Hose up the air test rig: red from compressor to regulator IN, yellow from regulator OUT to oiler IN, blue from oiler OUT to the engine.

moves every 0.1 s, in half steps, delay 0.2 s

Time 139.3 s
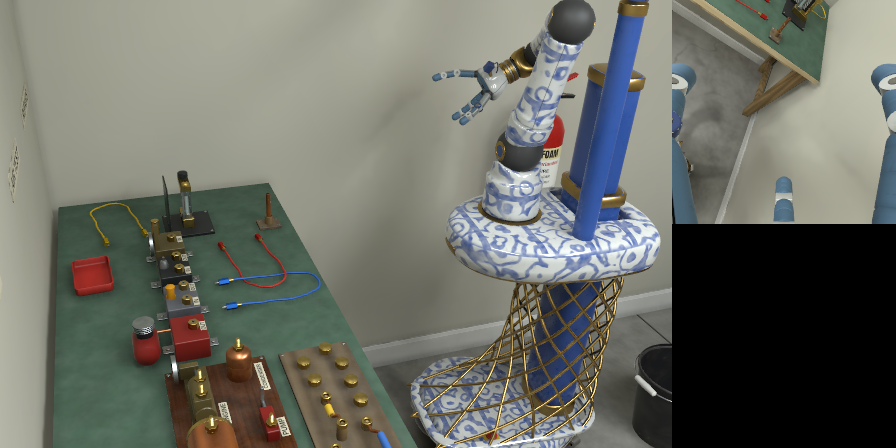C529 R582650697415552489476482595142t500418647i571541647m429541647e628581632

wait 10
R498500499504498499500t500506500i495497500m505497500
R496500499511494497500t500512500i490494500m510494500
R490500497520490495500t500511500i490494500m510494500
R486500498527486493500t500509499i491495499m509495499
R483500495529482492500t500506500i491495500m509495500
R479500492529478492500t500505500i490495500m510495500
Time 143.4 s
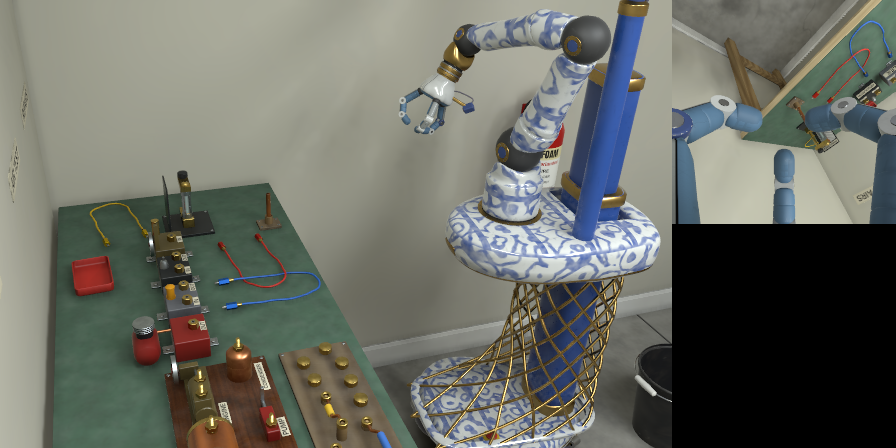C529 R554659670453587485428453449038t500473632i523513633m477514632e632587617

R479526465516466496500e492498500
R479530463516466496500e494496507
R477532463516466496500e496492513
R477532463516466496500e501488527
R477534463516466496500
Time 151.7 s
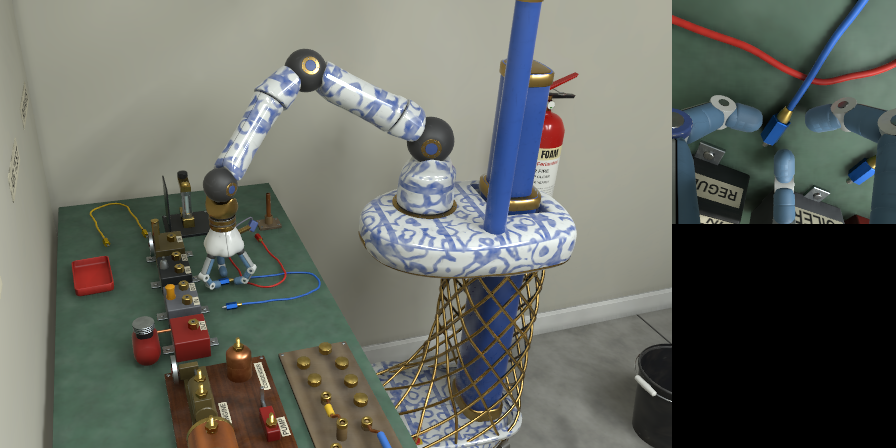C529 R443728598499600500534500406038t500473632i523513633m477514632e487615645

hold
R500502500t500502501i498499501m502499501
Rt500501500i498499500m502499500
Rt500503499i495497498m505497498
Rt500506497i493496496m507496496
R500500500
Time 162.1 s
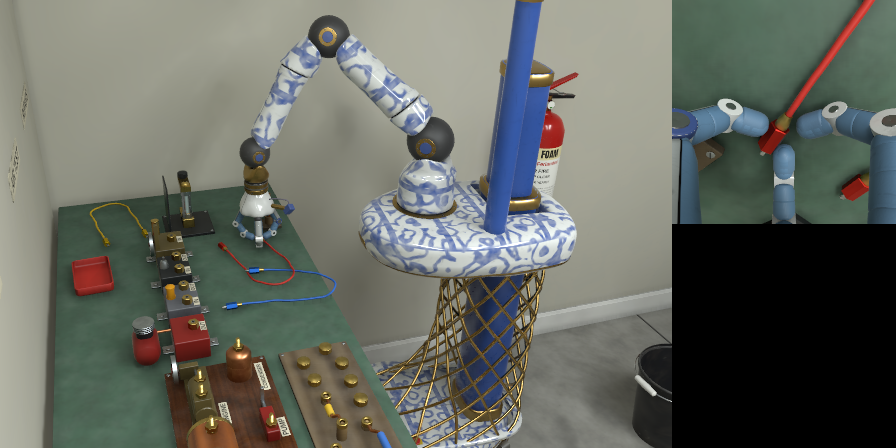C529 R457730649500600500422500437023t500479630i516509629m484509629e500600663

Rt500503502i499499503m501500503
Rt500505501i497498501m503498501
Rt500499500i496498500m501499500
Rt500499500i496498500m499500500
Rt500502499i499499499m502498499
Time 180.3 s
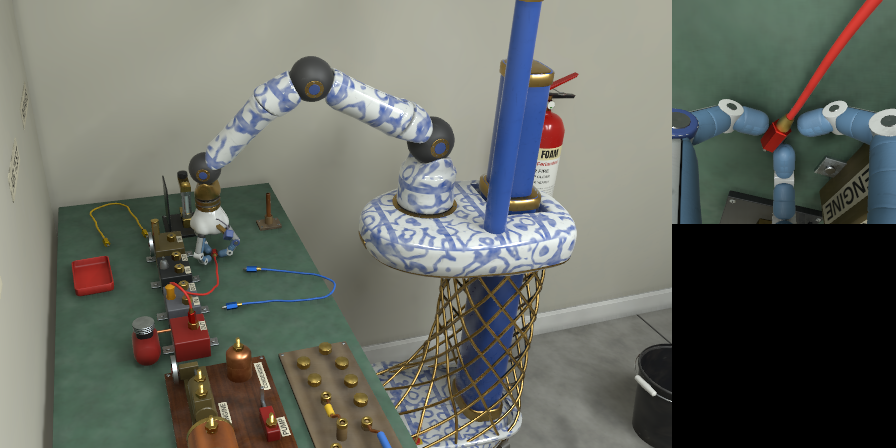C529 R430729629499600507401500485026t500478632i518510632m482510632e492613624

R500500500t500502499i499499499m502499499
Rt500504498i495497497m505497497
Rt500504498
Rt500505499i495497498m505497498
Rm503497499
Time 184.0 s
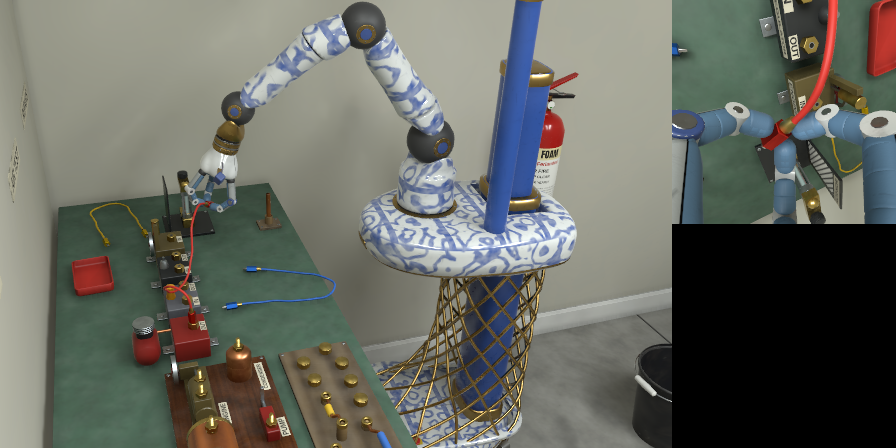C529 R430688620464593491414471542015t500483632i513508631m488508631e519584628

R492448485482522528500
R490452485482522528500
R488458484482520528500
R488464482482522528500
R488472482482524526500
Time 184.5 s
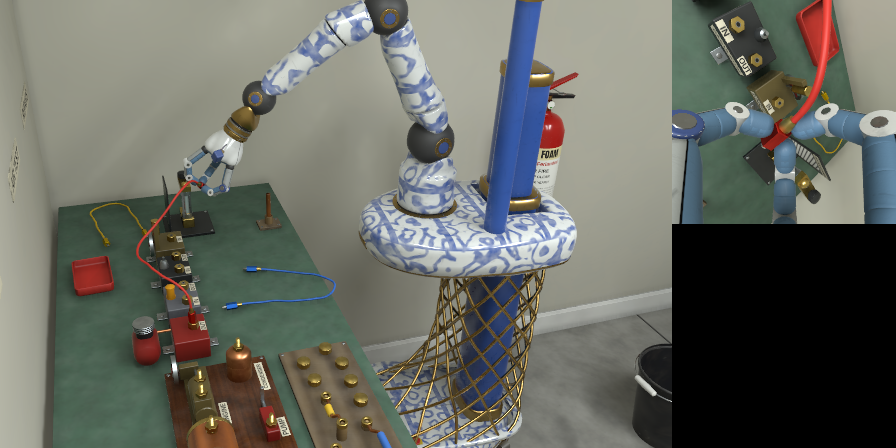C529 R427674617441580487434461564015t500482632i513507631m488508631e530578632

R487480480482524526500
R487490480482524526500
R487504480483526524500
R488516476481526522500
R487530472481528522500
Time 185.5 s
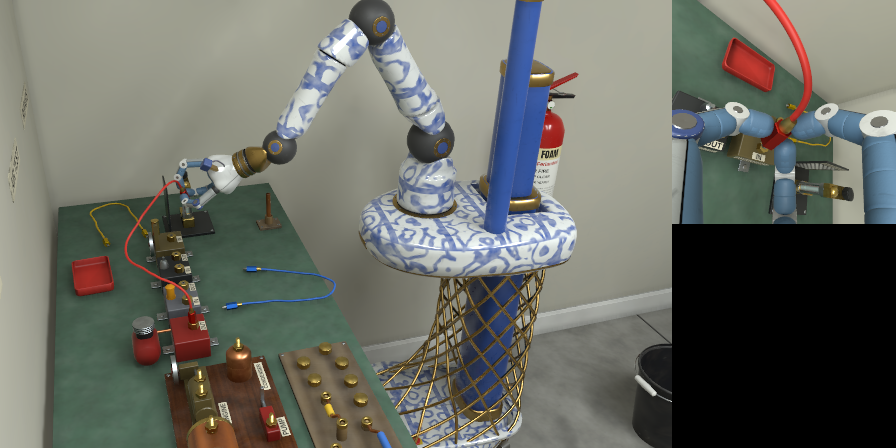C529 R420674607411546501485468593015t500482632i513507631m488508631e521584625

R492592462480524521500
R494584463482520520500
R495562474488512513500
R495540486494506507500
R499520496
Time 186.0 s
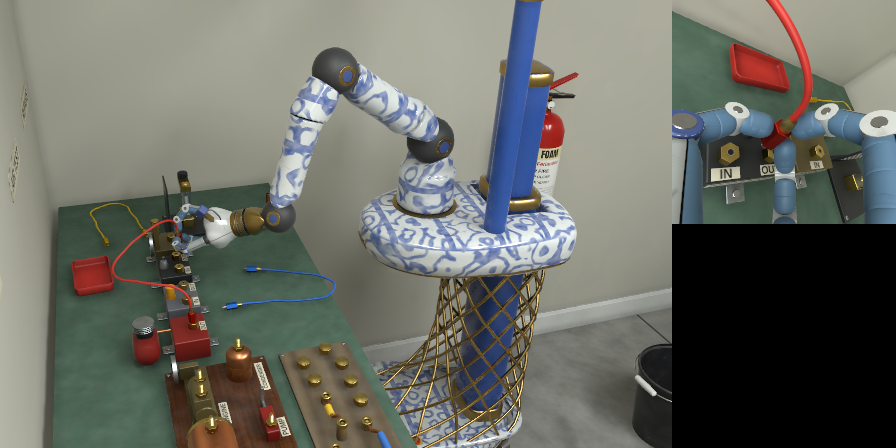C529 R417698596406530518514486598015t500482632i513507631m488508631e503607608

R501506498
hold
hold
hold
R500506500497500503500
R500512500496500505500
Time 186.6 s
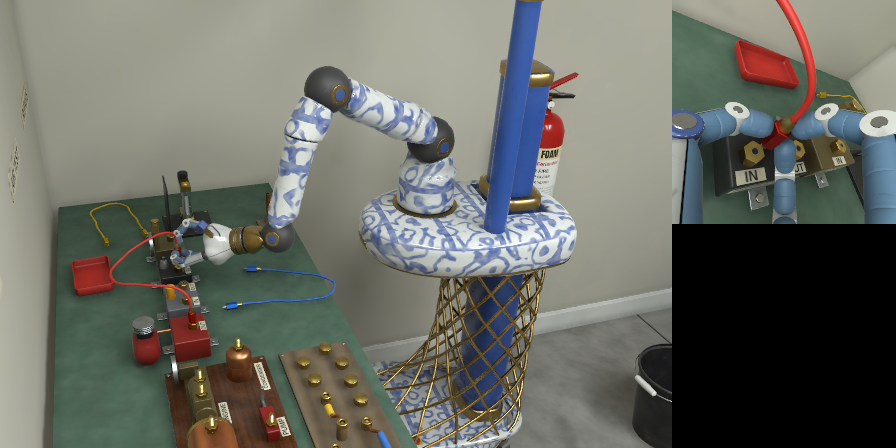C529 R416704595406528519517489598015t500482632i513507631m488508631e501613605

R498514499
R500512500
R500510500
R500510500
R500510500
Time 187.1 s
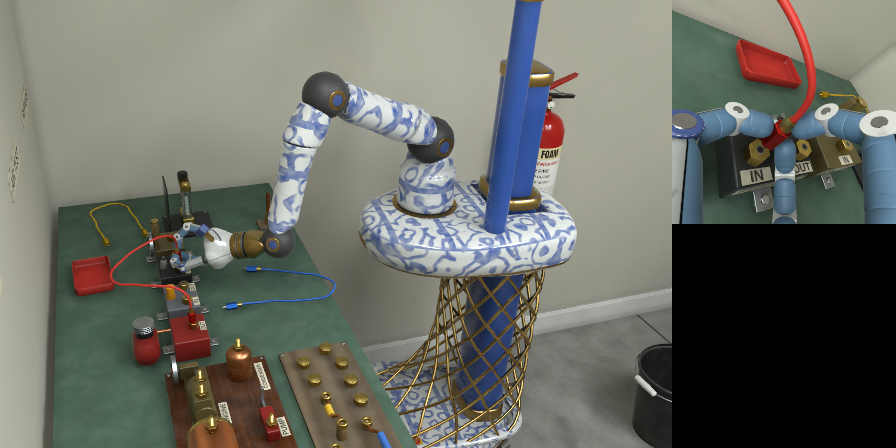C529 R416706595405526519517491598015t500482632i513507631m488508631e499616604

R500508500
R500506500
R500504500500502500500
Rm498495499
R500504500500500500500
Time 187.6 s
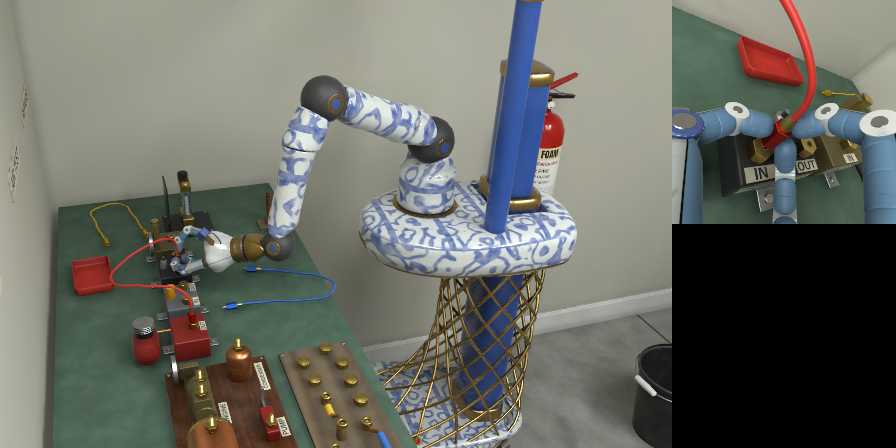C529 R416708594405526519517491598015t500482632i513507631m489508631e499618604

hold
hold
R501504502t500510494i495494496m501493498
R501506502t500516489i486489488m511488490
R501508502t500522481i478485477m519483479
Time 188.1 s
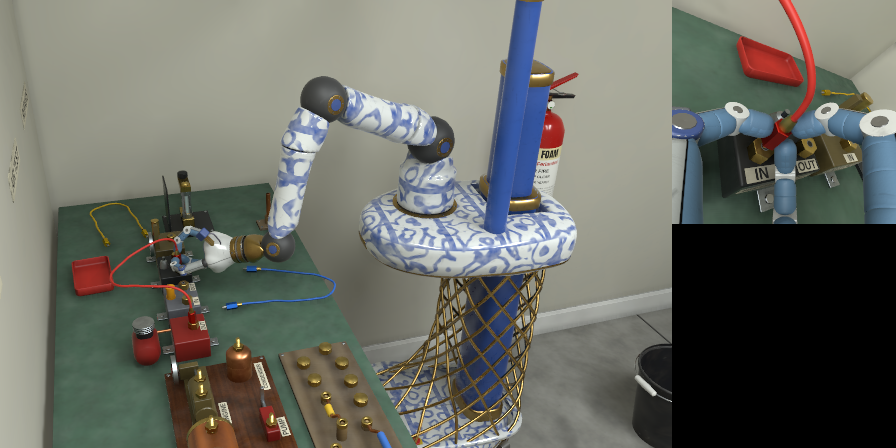C529 R416708594405525520518491598015t500482632i513507631m488508631e499618604

R502512501t500523481i478485477m520483478
R502514501t500524482i478484478m519482479
R499516502m514481483
R499518502t500523482m511481486
R499520504
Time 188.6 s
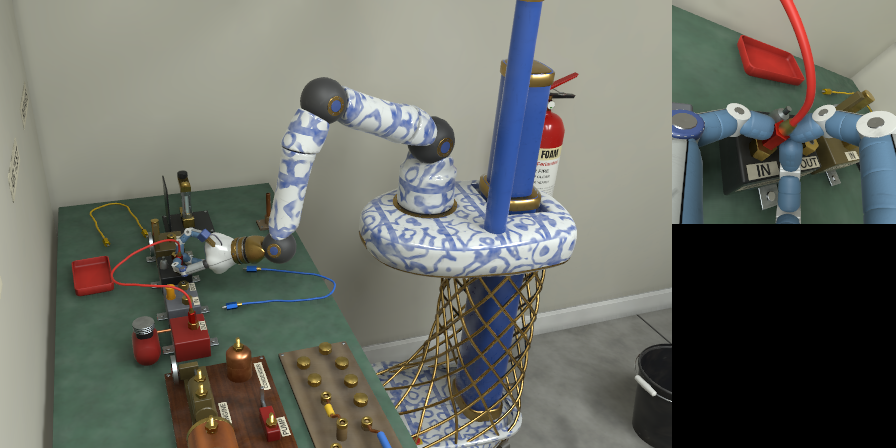C529 R417709594405525519518492598010t500484630i511506629m496509627e498619603

R499522504t500523483i475487477m514484482
R498524506
hold
hold
hold
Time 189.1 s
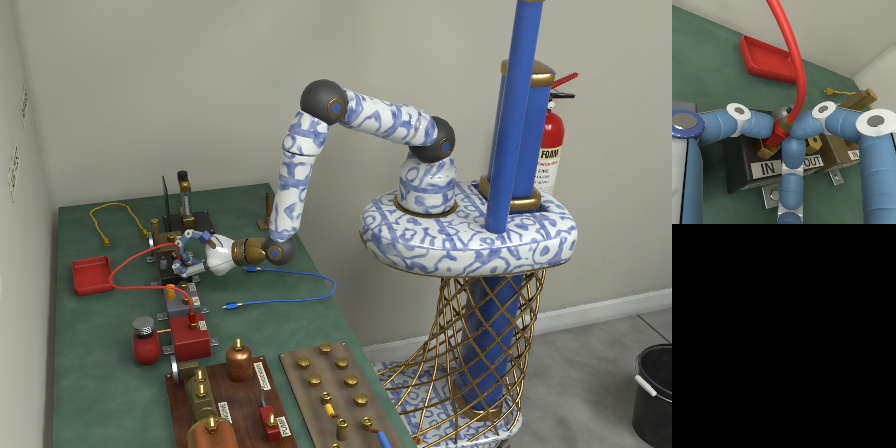C529 R417710594405524519518492598010t500483631i513505629m500509626e498620603

R498520506496500499500
R498518506490500499500
R498518506487502501500
R498516506487502501500
hold
hold
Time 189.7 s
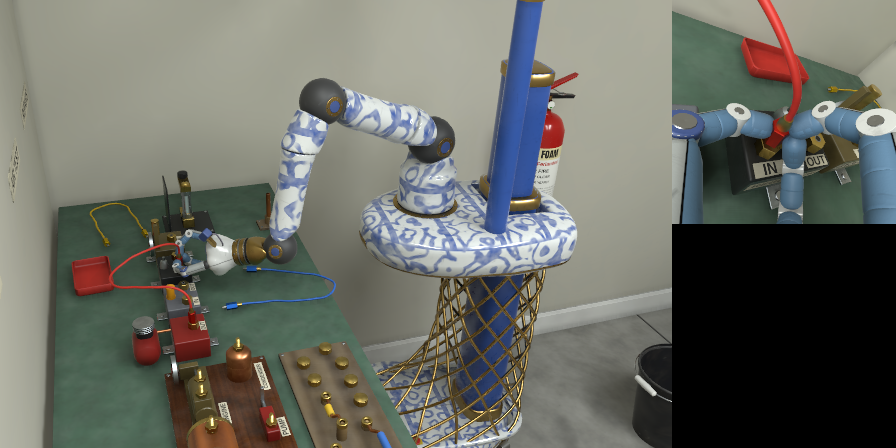C529 R417710594405525517518499598010t500483632i513504629m501508625e497619604

hold
R498516506496500499500
R498516506491500502500
R498516506487500501500
R498516506489500501500
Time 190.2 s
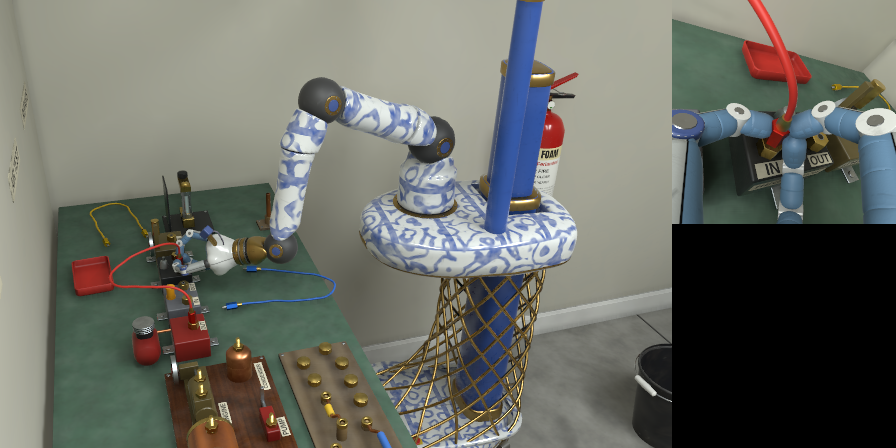C529 R417710594405525516518505598010t500483632i513504629m501508625e497619605

R498514506494500500500m510485485
hold
hold
R496518505496502499500
R496520505490502499500
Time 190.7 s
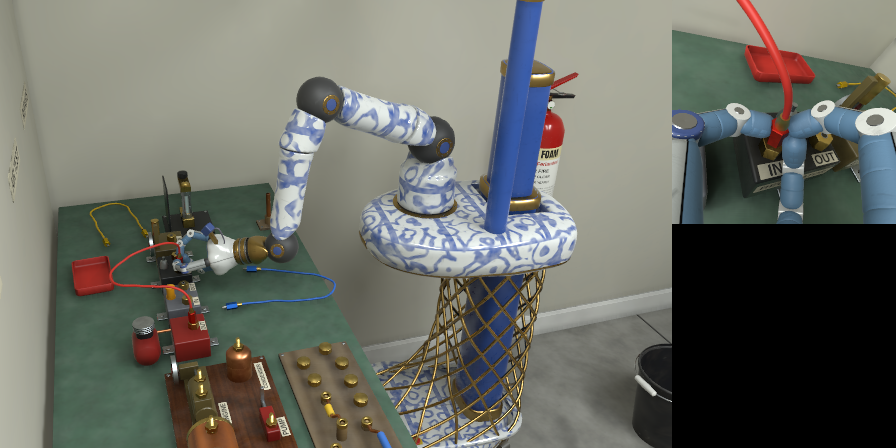C529 R417710594404525514517513598010t500483632i513504629m502508625e496619606

R496522505485500500500
R496522505485500500500
R496524505
hold
hold
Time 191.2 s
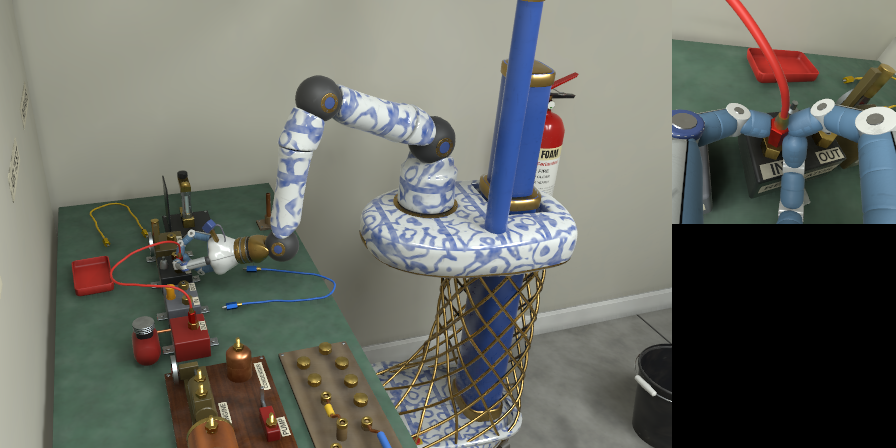C529 R417711594404525511517523596010t500483632i514503629m503507624e495619608

hold
R495518505
R495514505
R495512505
R495508505
R495506505
hold
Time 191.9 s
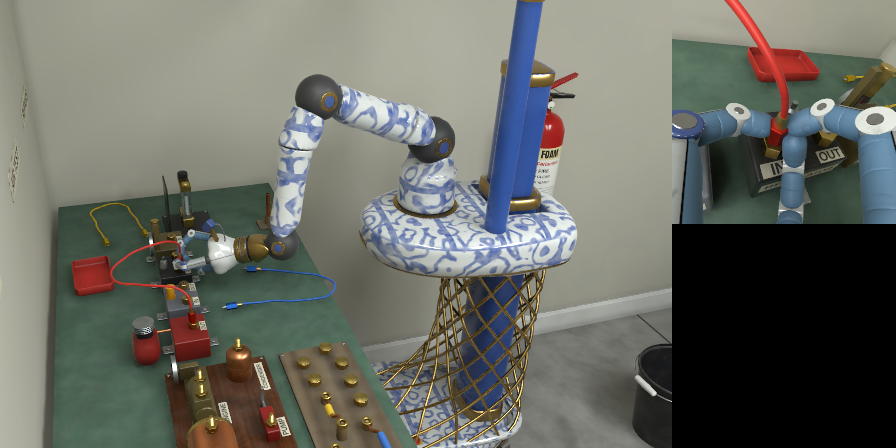C529 R417711594404526511517522596010t500483632i514503629m503507624e495619609

R495506505
hold
R495506505499500502500
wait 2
R495504505t500518487i479491484m509491490
R493502504t500507496i492496496m503496497
R493502504503502503500t500499500i499500500m499500500
R493500504508502502500i501500500m499501500
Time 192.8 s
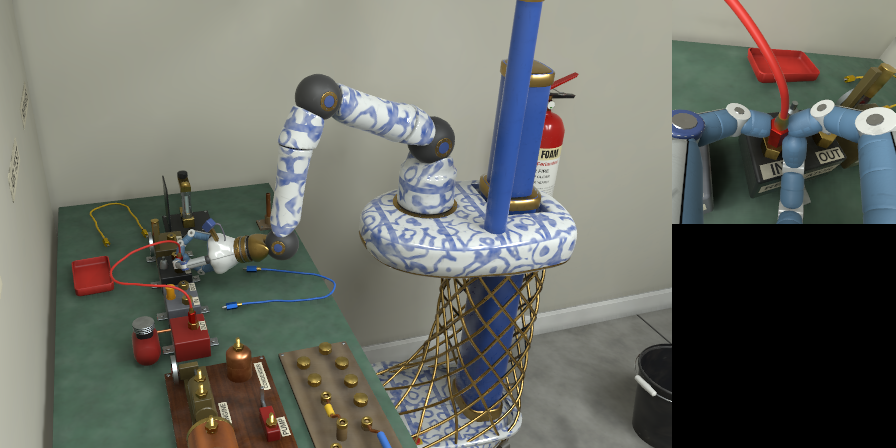C529 R417710594404526511517523596010t500483632i513503629m502507624e495618609

R495500503513500504500t500499499i501501500m498501500
R495498503519500505500t500499499m497501500
R498496501526502505500t500496499i504503500m491503502
R498494499528502504500t500494499i507507501m482507506
R501492498526500503500i506507502m478506508
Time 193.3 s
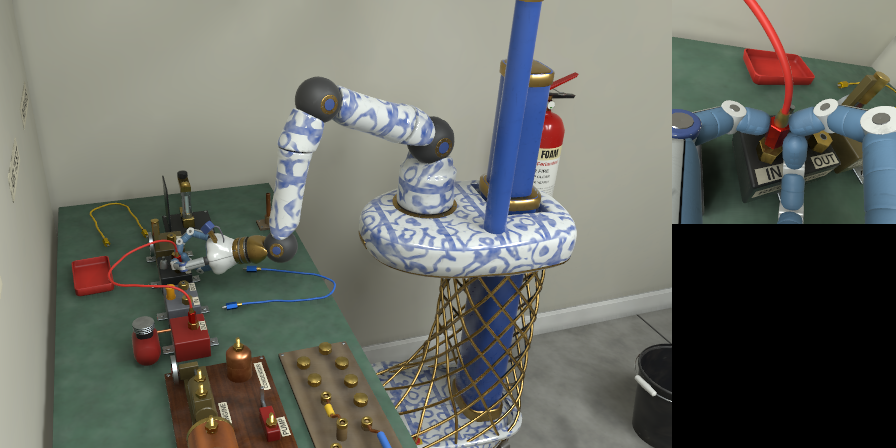C529 R416710595404523514517515597014t500479633i515504630m501508624e496620607

R500494500524500504500t500499500i502504502m477505507
R498498499520500503500t500502500m479503506
R498502499514502502500m482503505
R499504502508502502500t500502500i499501500m483501505
Rm485500504
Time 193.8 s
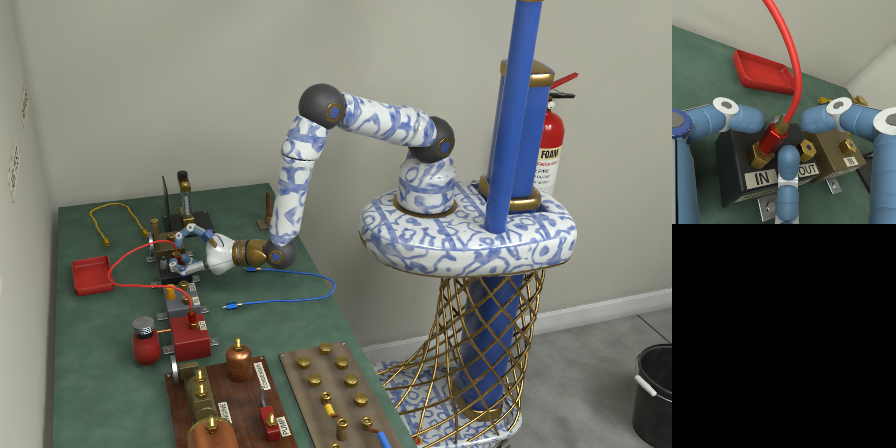C529 R416707594403516519518493598031t500475632i521511632m483514630e498622602

Rm486499504
Rm487499504
Rt500502500i498499500m493499503
R498508501t500505500i496498500m501498501
R496506501i496498500m503497500
Ri496498500m503497500
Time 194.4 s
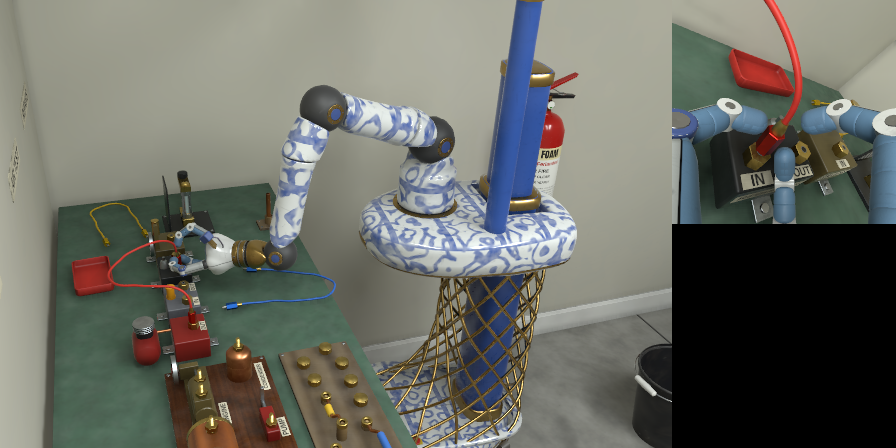C529 R416707594403515521519489598031t500477632i520512632m479513633e498622601

R496504501t500498500i496497500m503497500
Rt500497500i496497500m503497500
Ri496497500m503497501
Ri496498500m503497501
Ri496498500m503497500
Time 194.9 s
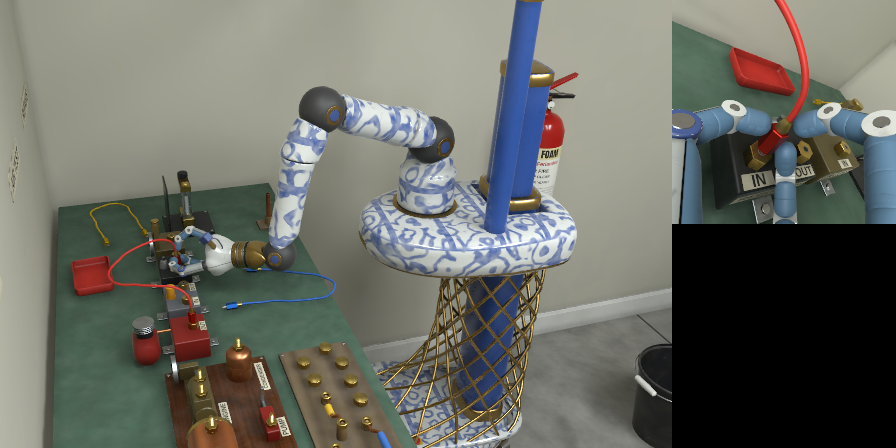C529 R415708595403515521519489598020t500479632i514508632m485510632e498623601

Ri496498500m504497500
Ri496498500m504497500
Ri496497500m504497500
Ri500500499m504496500
R502502501498500499500i501500499m505496499
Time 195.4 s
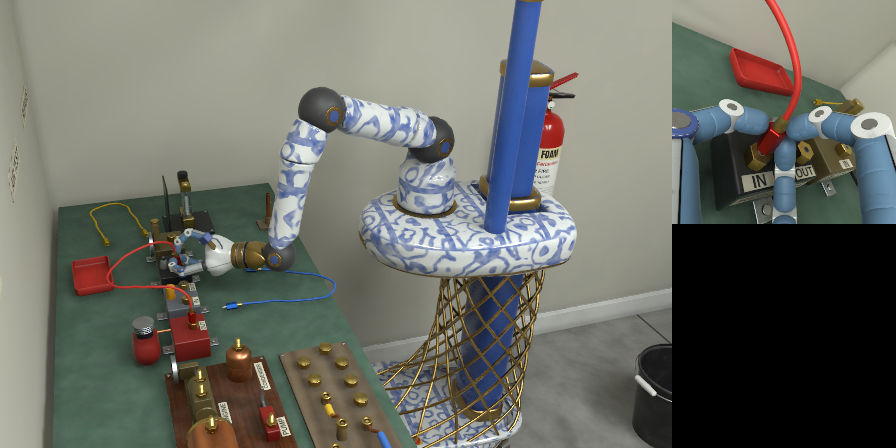C529 R415708595403515520519490598013t500478633i509505633m490507633e498623601

R502502501494500498500t500503500i498499499
R502504501492500498500t500510495i489494492m509493491
R501506502492500498500t500518489i479488482m518488480
R503508503492500498500t500519488i479488480m519487478
R503510503493500496500t500519487i479487478m520487477
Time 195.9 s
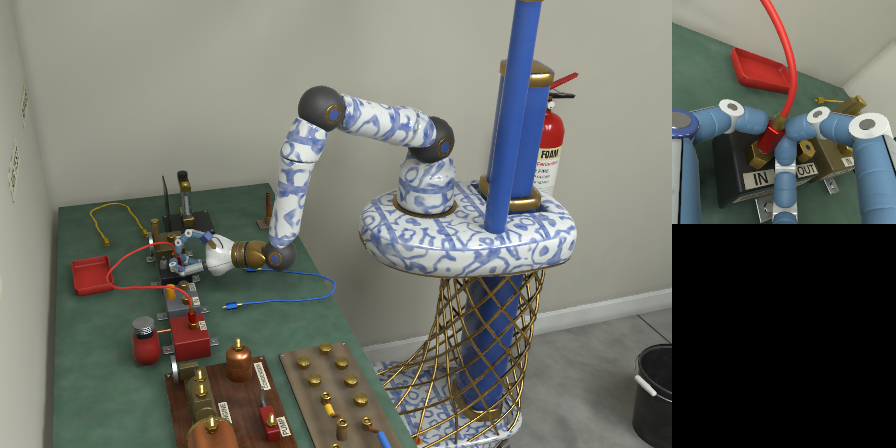C529 R416708595403516520519493598009t500479633i507504632m494505633e498622602

R503514503493500496500t500521485i477486475m522486475
R503516503493500496500t500523483i474485471m524485471
R503518503493500496500t500523482i474485470
R503520503493500496500
R504522501495500496500m523485470
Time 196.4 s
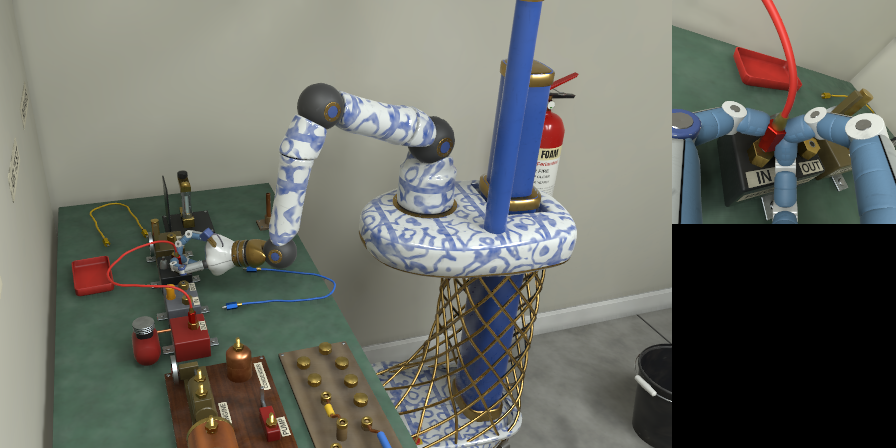C529 R416709595404519518519500598006t500480633i506503631m496504631e497621603

hold
hold
R501522502496500499500
R501524502492500500500
R501526502487500501500
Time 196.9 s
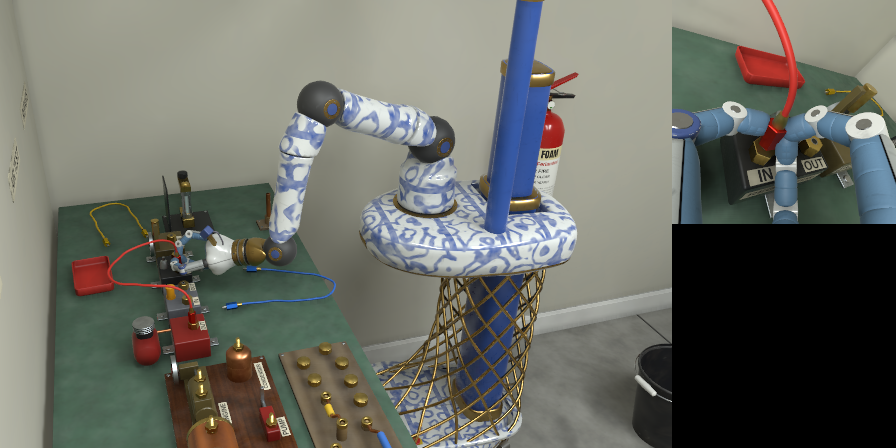C529 R416709595404521518519503598006t500480633i507503631m497504631e496621604

R501528502487500501500
hold
hold
hold
R500526500501500496500
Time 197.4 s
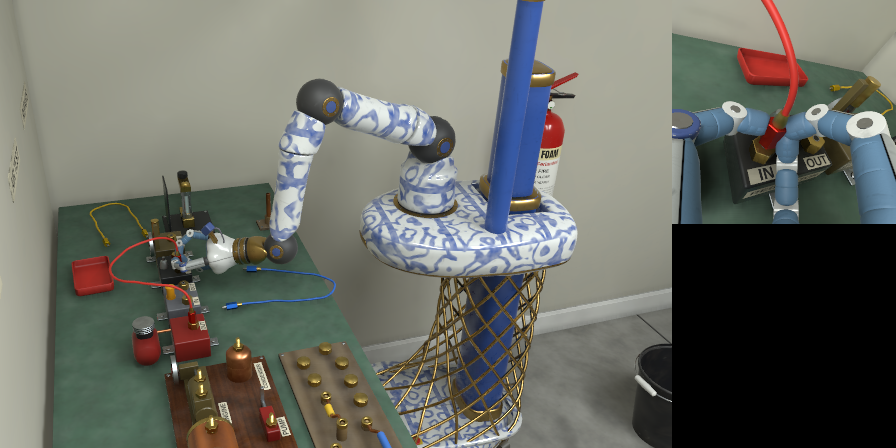C529 R416710596404522516518511598006t500480633i509503632m499504632e496620606

R500526500505500491500
R502526501508500488500
R502526501508500488500
R503524503508500488500
R503522503508500488500
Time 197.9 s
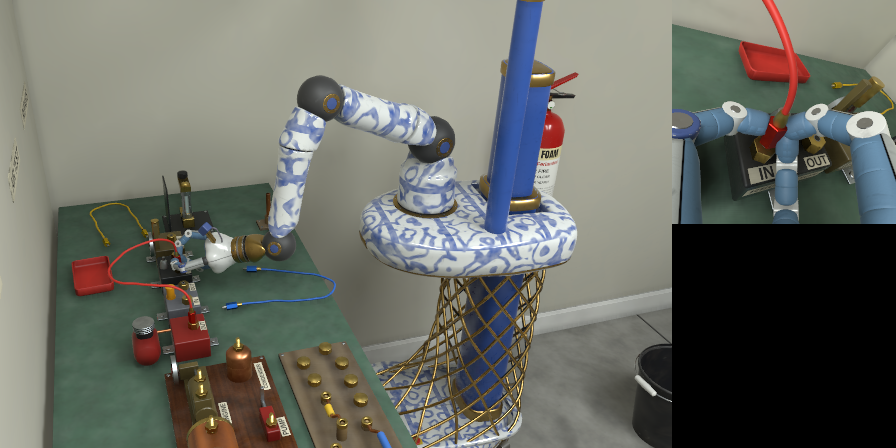C529 R416710595405527516518507598006t500480633i509502632m499504632e496618607

hold
hold
hold
R505520505504500493500
R505520505505500489500
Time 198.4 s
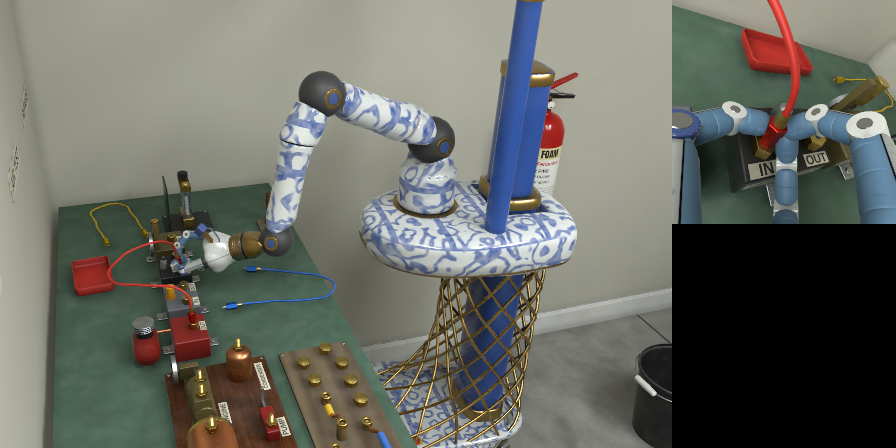C529 R416711595407532517519502598006t500480633i508502631m498504632e497616607

R505518505505500489500
R506518508505500489500
hold
hold
hold
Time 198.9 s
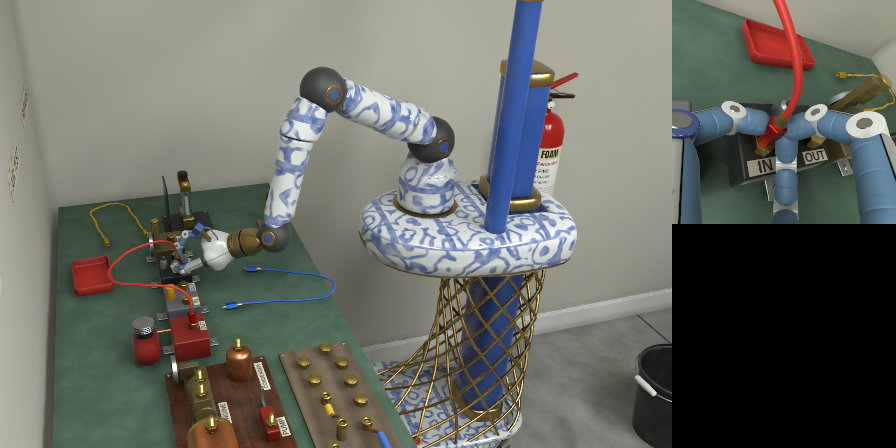C529 R416711596409538518519499598006t500480633i508502631m498503632e498615608

R503512505
R501506502
R499502502
R498498499
R498498501
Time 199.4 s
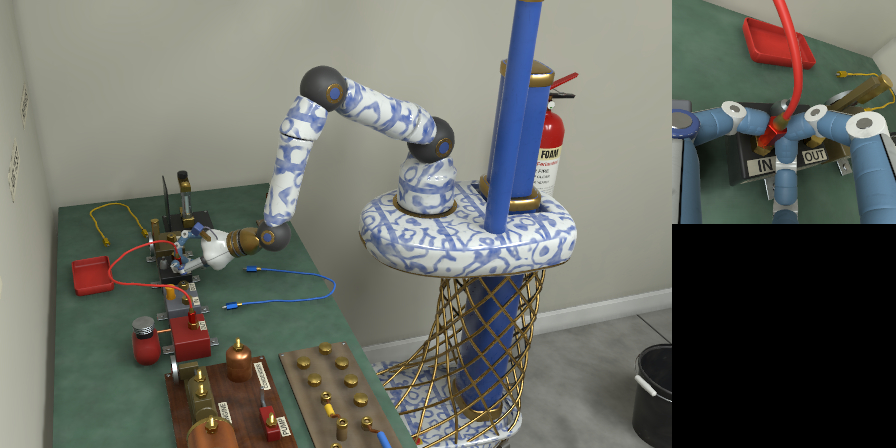C529 R416711596409538518519499598006t500480633i508502631m498503632e498614609

R498498501
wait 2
Rt500513492i484491487m513491487
Rt500499500i499500500m501500500
Ri501500500m499500500
Rt500499500m499500500
Rt500499499i502500499m499500499
Rt500498499i502500499m499501499
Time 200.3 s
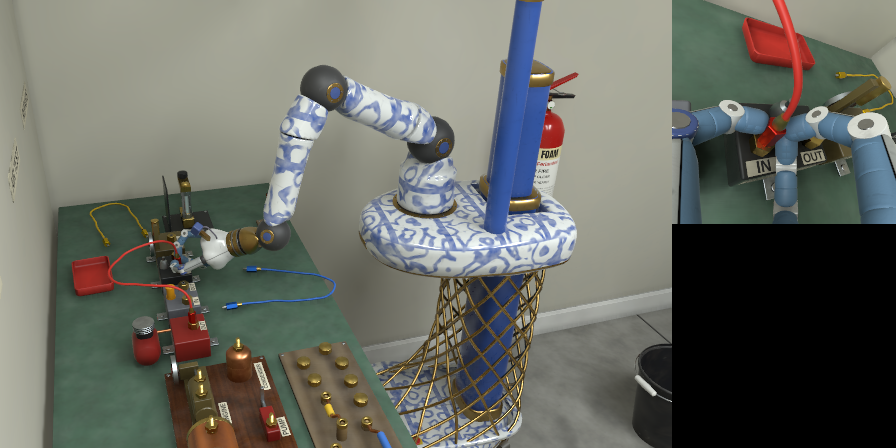C529 R416711596410538518519498598009t500478634i508504632m496505633e498614609

Rt500495499i510505500m491504499
Ri511506500m489505500
Rt500499500i508506501m490504501
Rt500504500i502502501m490503502
Rt500506500m490503503
